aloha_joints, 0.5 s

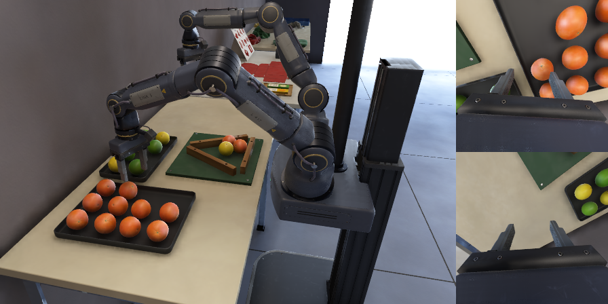R joints 1 33 4 60 -22 87 34, 561 -281 230, 0 0 -100, 50 86 0, 68. L joints 5 45 8 70 -27 68 -11, 583 247 80, -1 -1 -100, 38 93 -1, 68. Torso joints 516. Base. Camera 116 1043 628, 19 -86 -48, -98 -22 1
[0.096, 0.785, 0.139, 1.219, -0.480, 1.190, -0.191, 0.61, 0.011, 0.583, 0.062, 1.054, -0.388, 1.520, 0.590, 0.61, 0.516, 0.000, 0.000, 0.000]

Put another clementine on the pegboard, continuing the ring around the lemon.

[0.138, 0.859, 0.127, 1.145, -0.488, 1.164, -0.244, 0.61, 0.011, 0.583, 0.062, 1.054, -0.388, 1.520, 0.591, 0.61, 0.516, 0.000, 0.000, -0.001]
